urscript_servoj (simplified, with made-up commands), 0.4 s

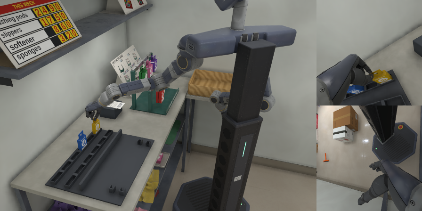R joints -18 -16 -14 90 -15 -109 -73, 147 -228 -22, -10 -90 -43, -49 42 -76, 96, tips 15 -12 123, 21 106 124, 4 106 125, -13 107 122, -28 104 102. L joints 21 48 82 84 -14 -62 -52, 312 668 122, 7 10 -99, -55 -83 -12, 0, tips 15 -41 124, 16 -54 125, 7 -44 71, -10 -41 63, -21 -39 57. Torso joints 671. Base. Camera -965 815 944, 79 -33 -51, -38 -92 1
right: servoj([-0.3155, -0.2750, -0.2396, 1.5657, -0.2683, -1.9071, -1.2767])
right: rq_move(0)
right: set_thumb([0.015, -0.012, 0.123])
right: set_index([0.021, 0.106, 0.124])
right: set_middle([0.004, 0.106, 0.125])
right: set_ring([-0.013, 0.107, 0.122])
right: set_little([-0.028, 0.104, 0.102])
left: servoj([0.3610, 0.8335, 1.4244, 1.4732, -0.2400, -1.0862, -0.9093])
left: rq_move(255)
left: set_thumb([0.015, -0.041, 0.124])
left: set_index([0.016, -0.054, 0.125])
left: set_middle([0.007, -0.044, 0.071])
left: set_ring([-0.010, -0.041, 0.063])
left: set_little([-0.021, -0.039, 0.057])
set_torso([0.671])
set_base([0.000, 0.000, 0.0000])

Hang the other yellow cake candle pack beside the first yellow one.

right: servoj([-0.3151, -0.2739, -0.2393, 1.5578, -0.2677, -1.9004, -1.2755])
left: servoj([0.3640, 0.8926, 1.3931, 1.5375, -0.3013, -1.1681, -0.8967])
left: set_thumb([0.016, -0.049, 0.121])
left: set_index([0.017, -0.045, 0.122])
left: set_middle([0.007, -0.044, 0.066])
left: set_ring([-0.010, -0.041, 0.058])
left: set_little([-0.021, -0.040, 0.054])
set_torso([0.674])
